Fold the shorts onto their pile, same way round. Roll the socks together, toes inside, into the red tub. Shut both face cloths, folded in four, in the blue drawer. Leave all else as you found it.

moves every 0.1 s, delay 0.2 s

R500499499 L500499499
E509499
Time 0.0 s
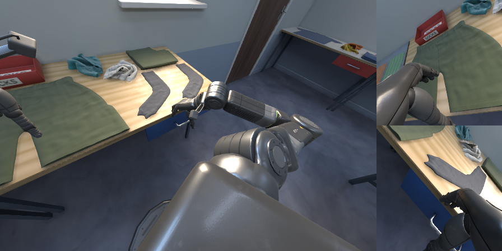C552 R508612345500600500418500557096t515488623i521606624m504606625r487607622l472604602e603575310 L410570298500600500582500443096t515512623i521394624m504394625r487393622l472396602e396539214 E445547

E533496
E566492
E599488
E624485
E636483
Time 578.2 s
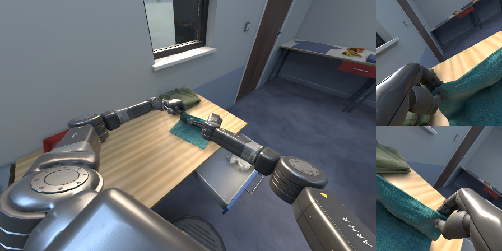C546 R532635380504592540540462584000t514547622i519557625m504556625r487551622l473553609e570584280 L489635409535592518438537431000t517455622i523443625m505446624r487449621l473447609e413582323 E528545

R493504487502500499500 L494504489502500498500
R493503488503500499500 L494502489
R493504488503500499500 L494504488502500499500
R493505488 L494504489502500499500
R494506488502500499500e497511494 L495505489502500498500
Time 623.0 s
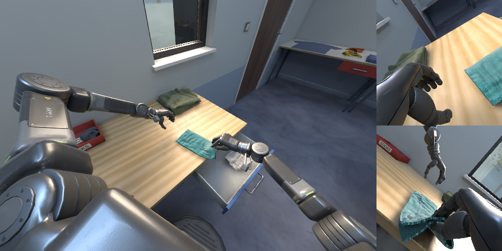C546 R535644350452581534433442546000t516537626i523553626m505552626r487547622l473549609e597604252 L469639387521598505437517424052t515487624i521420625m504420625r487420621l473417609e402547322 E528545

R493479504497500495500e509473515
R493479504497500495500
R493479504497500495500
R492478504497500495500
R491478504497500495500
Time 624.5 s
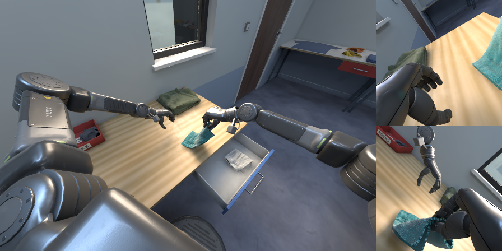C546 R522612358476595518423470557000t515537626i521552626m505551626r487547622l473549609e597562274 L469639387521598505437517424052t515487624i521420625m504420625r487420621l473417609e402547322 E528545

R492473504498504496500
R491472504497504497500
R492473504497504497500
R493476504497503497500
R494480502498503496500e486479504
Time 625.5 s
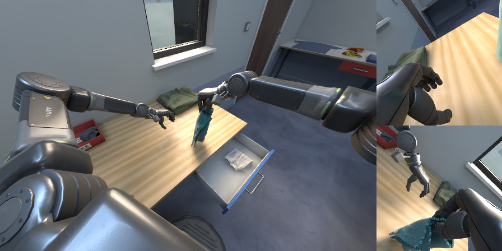C546 R516592362489599511431485571000t515537626i521552626m505551626r487547622l473549609e586537279 L469638386521598505437517424052t515487624i521420625m504420625r487420621l473417609e402547322 E528545

R510496480499515499500e494460487
R511497477499516500500e496464485
R512497476499516500500e499471485
R512497477499515500500e501479487
R508498485499509500500
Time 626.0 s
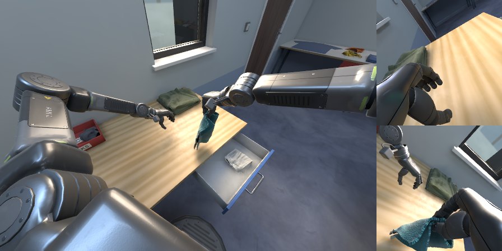C546 R521590353494599513452486587000t515537626i521551626m505551626r487547622l473549609e585518273 L469639387521598505437517424052t515487624i521420625m504420625r487420621l473417609e402547322 E528545

hold
hold
hold
hold
R504498490499507500500e503498497
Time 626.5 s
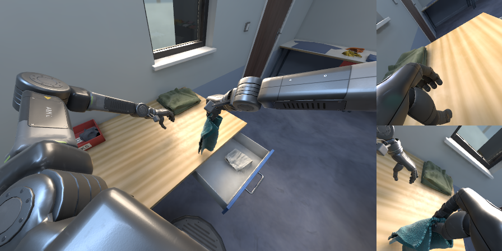C546 R523590348495599512462487591000t514537626i521551626m505552626r487547622l473549609e586512269 L469638387521598505437517424052t515487624i521420625m504420625r487420621l473417609e402547322 E528545

R509498482499513500500e509499494
R512498479500515500500e513502494
R512499481500514500500e513505496
R512500481500514500500e509502496
R511501481500514500500
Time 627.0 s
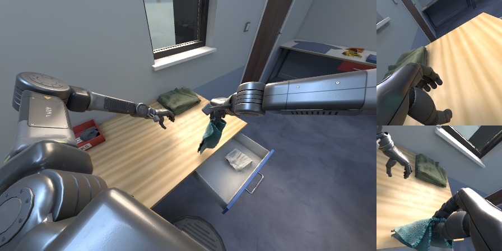C546 R527590342497599512477488597000t514537626i521551626m505552626r487547622l473549609e589513267 L469638387521598505437517424052t515487624i521420625m504420625r487420621l473417609e402547322 E528545

R511500480499515500500
R512500480499515500500
R512501480499514499500
R512502481500514499500
R512502482500514500500
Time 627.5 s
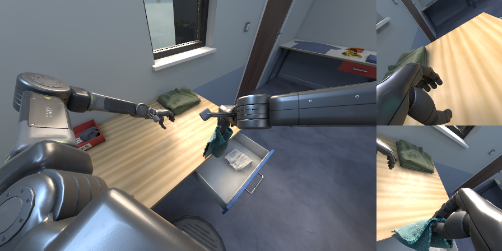C546 R533591333500599512503488599000t514537626i521551626m505552626r487547622l473549609e593512264 L469639387521598505437517424052t515487624i521420625m504420625r487420621l473417609e402547322 E528545

R511502483499514500500e495495499
R510503485499514500500e493494500
R508503486499514500500
R507503488499515500500
R505503489499514500500t507540480
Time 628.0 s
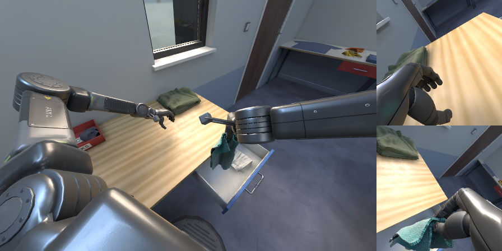C546 R538592325503599511530489595000t513537625i521551626m505552626r487547622l473549609e592509263 L469638387521598505437517424052t515487624i521420625m504420625r487420621l473417609e402547322 E528545

R504505491500510500500
R504506493500507500500
R504508493500506500500
R503510493500505500500e500511508
R503513493500505500500e504518510
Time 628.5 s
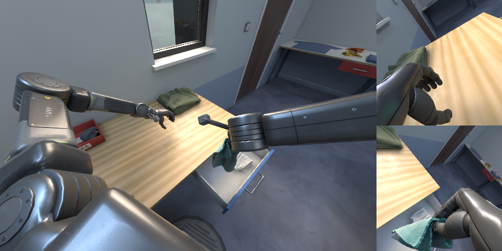C546 R541595321505599510545489589000t513537625i521551626m505552626r487547622l473549609e589509265 L469638387521598505437517424052t515487624i521420625m504420625r487420621l473417609e402547322 E528545

R503515494500505500500e502517510
R503517494500505500500e498515510
R502518495500504500500e500519511
R502520495500505500500e503526512
R502521495500505500500e502527512
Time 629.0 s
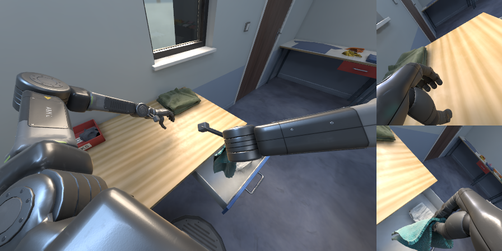C546 R542603318506599509553489584000t513537625i521551626m505552626r487547622l473549609e590516269 L469638387521598505437517424052t515487624i521420625m504420625r487420621l473417609e402547322 E528545

R502522495500505500500e501527511
R502523496500505500500e500530511
R501525496500505500500e501530510
R501526497500505500500e500530509
R501527497501505500500e500534508
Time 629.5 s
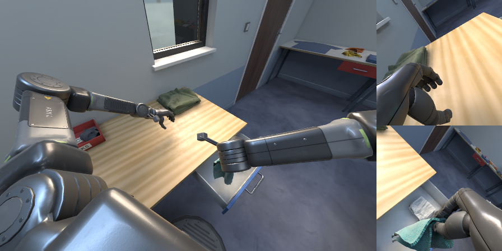C546 R543615317506599508560490579000t512537625i521551626m505552626r487547622l473549609e592530274 L469639387521598505437517424052t515487624i521420625m504420625r487420621l473417609e402547322 E528545

R501526498501504500500e498531507
R501516498500503500500
hold
R500499499
hold
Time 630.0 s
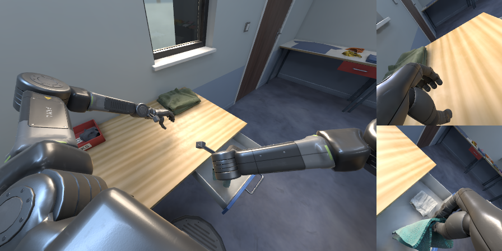C546 R543626316507599508565489575000t512537625i521551626m505552626r487547622l473549609e591544278 L469639387521598505437517424052t515487624i521420625m504420625r487420621l473417609e402547322 E528545

hold
E499501
E485507
E458518
E426532
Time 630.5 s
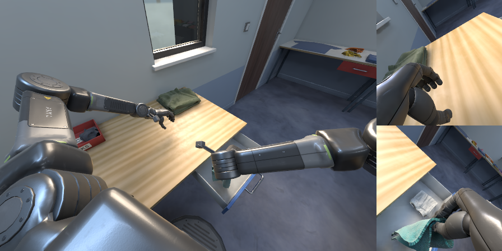C546 R542626316507599508565489575000t512537625i521551626m505552626r487547622l473549609e591544278 L468639387521598505437517424052t515487624i521420625m504420625r487420621l473417609e402547322 E528546

E406541
E405541
E425532
hold
hold
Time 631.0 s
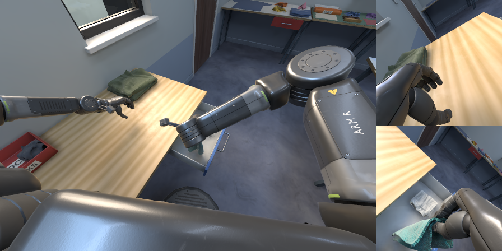C557 R505623328503599510530489595000t512537625i521551626m505552626r487547622l473549609e564541312 L409635364517598513472517406052t515487624i521420625m504420625r487420621l473417609e373544278 E505556

hold
hold
hold
hold
hold
hold
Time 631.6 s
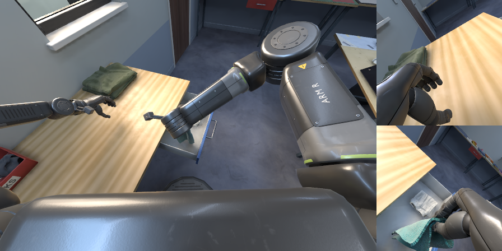C559 R494622329502599510520489597000t512537625i521551626m505552626r487547622l473549609e555540319 L396634354515598515482517403052t515487624i521420625m504420625r487420621l473417609e369543265 E499558

hold
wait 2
R500505497500501500500
R499510496500502500500
R498513496500503500500
R498513497500504501500e495519501
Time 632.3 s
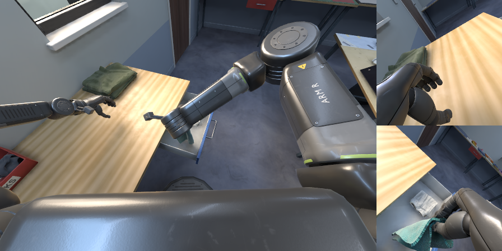C559 R494623329502599510520489597000t512537625i521551626m505552626r487547622l473549609e555541319 L396634354515598515482517403052t515487624i521420625m504420625r487420621l473417609e369543265 E499558

R500512498500504500500e499522501
R501512499500503500500e499522500
R501510501501502500500
R502511504502502500500
R503510507
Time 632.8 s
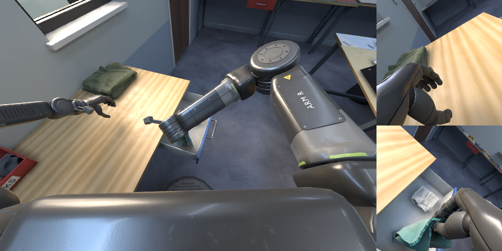C559 R493629328503599510526490596000t512537625i521551626m505552626r487547622l473549609e553550320 L396634354515598515482517403052t515487624i521420625m504420625r487420621l473417609e369543265 E499558

R504509510501501500500
R506509513501501500500e507510500
R507509515501501500500e509516499
R507509515501502500500e509514499
R506508514502501500500e505509499
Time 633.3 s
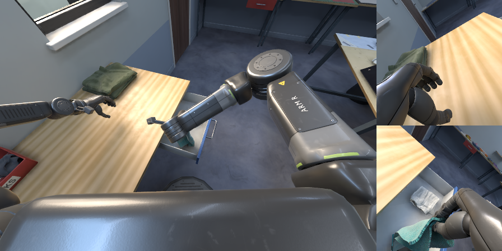C559 R495635333504599512528487595000t512537625i521551626m505552626r487547622l473549609e554554320 L396634354515598515482517403052t515487624i521420625m504420625r487420621l473417609e369543265 E499558

R505509513e504513498
R505509512e508515498
R505508512501500500500e506513498
R505508513e504510498
R505508513502500500500e505510498
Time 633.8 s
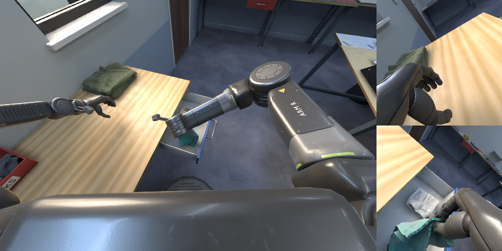C559 R497640340504599514529486595000t512537625i521551626m505552626r487547622l473549609e558561319 L396634354515598515482517403052t515487624i521420625m504420625r487420621l473417609e369543265 E499558

R506509512e507514497
R506509512501499500500e506513497
R505508512501499500500
R505508512
R505508511502500500500
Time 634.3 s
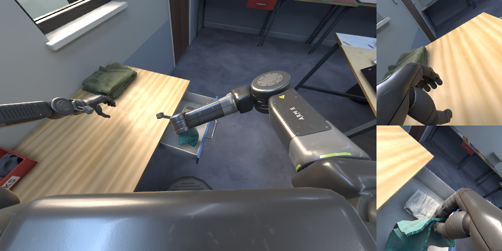C559 R500645347505599515529484594000t512537625i521551626m505552626r487547622l473549609e562567318 L396634354515598515482517403052t515487624i521420625m504420625r487420621l473417609e369542265 E499558

R505508511
R505509510501499500500
R505509510
R505508510501499500500e503509497
R505508511e504512496
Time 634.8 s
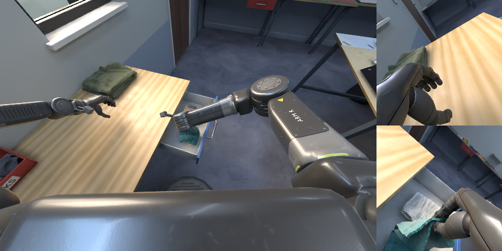C559 R502650353505598517528482594000t512537625i521551626m505552626r487547622l473549609e562570317 L396634354515598515482517403052t515487624i521420625m504420625r487420621l473417609e369543265 E499558

R505508510501499500500e502512496
R505509510501499500500
R504508510
R504509509501499500500
R504508509
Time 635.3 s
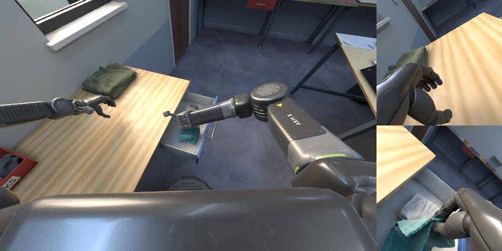C559 R504655359505598519526481595000t512537625i521551626m505552626r487547622l473549609e564575315 L396634354515598515482517403052t515487624i521420625m504420625r487420621l473417609e369543265 E499558

R505509509502499500500
R504508508
R503505504
hold
R501498500
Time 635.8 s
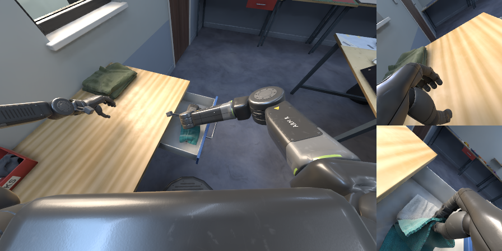C559 R506660364505598520525479595000t512537625i521551626m505552626r487547622l473549609e563578314 L396634354515598515482517403052t515487624i521420625m504420625r487420621l473417609e369543265 E499558

hold
hold
R501499499
hold
hold
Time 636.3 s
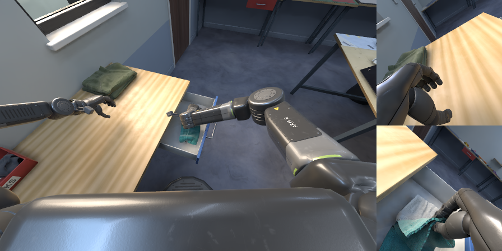C559 R506661365505598520525479595000t512537625i521551626m505552626r487547622l473549609e563578314 L396634354515598515482517403052t515487624i521420625m504420625r487420621l473417609e369543265 E499558

R502503502
R503507505
R502509504
R501508502
R501506501
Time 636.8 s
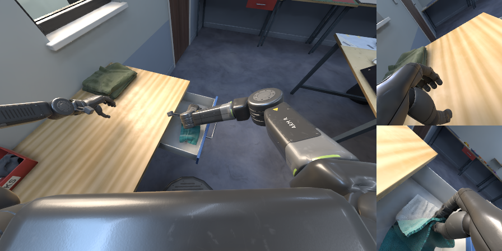C559 R506662366505598520525479595000t512537625i521551626m505552626r487547622l473549609e563579314 L396634354515598515482517403052t515487624i521420625m504420625r487420621l473417609e369543265 E499558

R501504500
R500503497500500500500
R499503494
R498502489499501500500e498500500
R497501486e497500501
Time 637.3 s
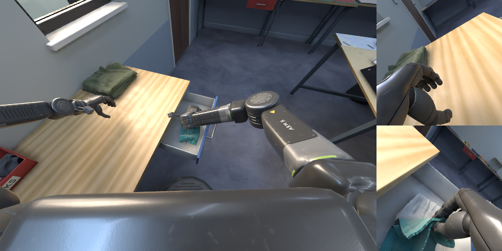C559 R506666367505598520525479595000t512537625i521551626m505552626r487547622l473549609e562581313 L396634354515598515482517403052t515487624i521420625m504420625r487420621l473417609e369543265 E499558

R497501484499501500500e497501500
R497501484
R497502485499501500500
R497503485
R498503486
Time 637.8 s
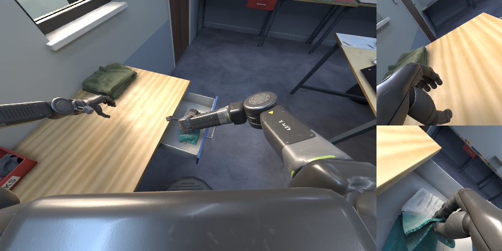C559 R505667360505598519526480595000t512537625i521551626m505552626r487547622l473549609e561582313 L396634354515598515482517403052t515487624i521420625m504420625r487420621l473417609e369543265 E499558

R498502486500501501500
R498503486499501501500
R498503486
R498504487e500511495
R498504488500501500500e500513494
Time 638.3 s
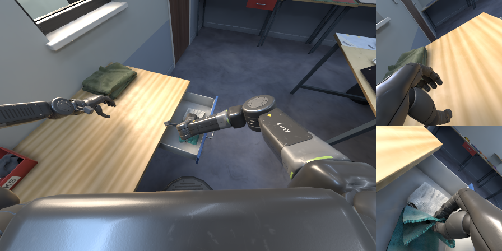C559 R503669353505598518527482594000t512537625i521551626m505552626r487547622l473549609e561584312 L396634354515598515482517403052t515487624i521420625m504420625r487420621l473417609e369543265 E499558

R499504489
R499504490
R499504490499500500500
R499505490
R499504491499501501500
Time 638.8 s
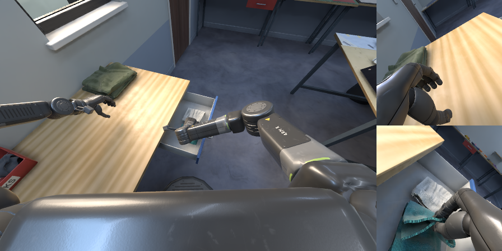C559 R502671348505598517528482594000t512537625i521551626m505552626r487547622l473549609e561588309 L396634354515598515482517403052t515487624i521420625m504420625r487420621l473417609e369542265 E499558

R499505491
R499505492
R499505492
R500505493500501500500
R500505494
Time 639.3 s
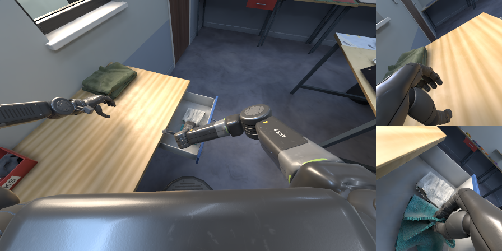C559 R501674343504599516529484594000t512537625i521551626m505552626r487547622l473549609e560591308 L396634354515598515482517403052t515487624i521420625m504420625r487420621l473417609e369542265 E499558

R500503496
hold
hold
R501502497499500500500
R500504494
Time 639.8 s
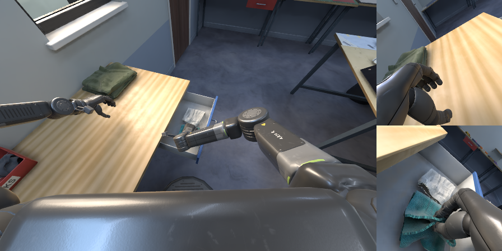C559 R500676341505599516530484594000t512537625i521551626m505552626r487547622l473549609e559593307 L396634354515598515482517403052t515487624i521420625m504420625r487420621l473417609e369542265 E499558

R499505493
R499504493499500501500
R500503494
R500503494
R500504495
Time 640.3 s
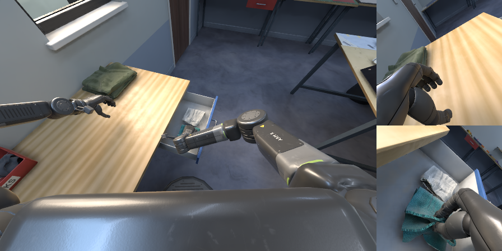C559 R500679338504599514530486594000t512537625i521551626m505552626r487547622l473549609e559595306 L396634354515598515482517403052t515487624i521420625m504420625r487420621l473417609e369542265 E499558

R500504495
R500504495e495500499
R500503495e495500499
R499502497
R500502496
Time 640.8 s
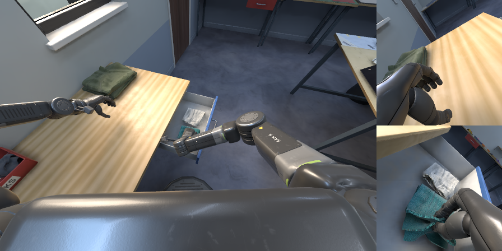C559 R499681336504599514530486594000t512537625i521551626m505552626r487547622l473549609e558596305 L396634354515598515482517403052t515487624i521420625m504420625r487420621l473417609e369543265 E499558

R500500496499500500500t506531486i498485493m499492495r500502500l499502500
R500500496497500501500t504516495i499494498m499496498r500504500l499504500
R500499497496500501500t503500499i500506500m499505499r501506499l499509500
R500499497497500501500t503503499i500502499m500500499r500505500l499505500
R500499497498500501500t504498499i500508499m500506500r500508500l500508500
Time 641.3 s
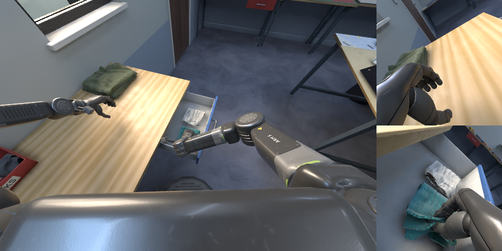C559 R499682334503599511530488595001t512537625i521552626m504553626r488549622l472551609e557597305 L396634354515598515482517403052t515487624i521420625m504420625r487420621l473417609e369543266 E499558

R500499496498500501500t504503499i500506499m500501500r499504500l501502500
R500498497498500501500t504497499i500514498m501507500r500507500l501506500
R500498497t502500499i500508498m500501500r500502500l500502500
R500498498499500501500t500493499i500507499m500506500r500507500l500507500
R500498497498500501500t499495500i500500501m500503500
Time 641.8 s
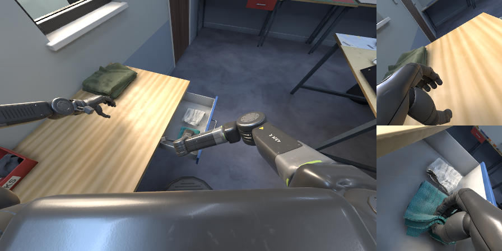C559 R498682333502600507530492595010t516536624i521562625m504560625r487558621l473560609e558596305 L396634354515598515482517403052t515487624i521420625m504420625r487420621l473417609e369543265 E499558

R500498497t498492501i500503501m500507500r500508500l500508500
R500498496499500500500t499495501i500501501l500505500
R500498495t499493500i500504500m500507500r500506500l500506500
R499497495499500500500t500498500i500501500m500502500r500502500l500502500
R500497497t500494500i500505500m500505500r500506500l500506500
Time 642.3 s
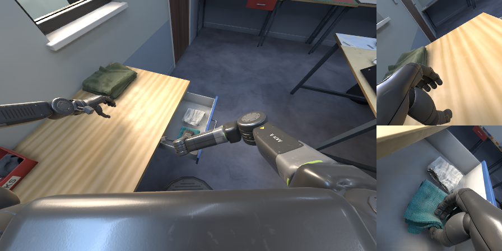C559 R498682331501600505530495595025t515527625i521567625m504567625r487567621l472569609e559596305 L396634354515598515482517403052t515487624i521420625m504420625r487420621l473417609e369543265 E499558

R500496498t500498500i500502500m500502500r500502500l500502500
R501494499t500493500i500507500m500507500r500507500l500507500
R501491500
R501488500
R501485500e502491506
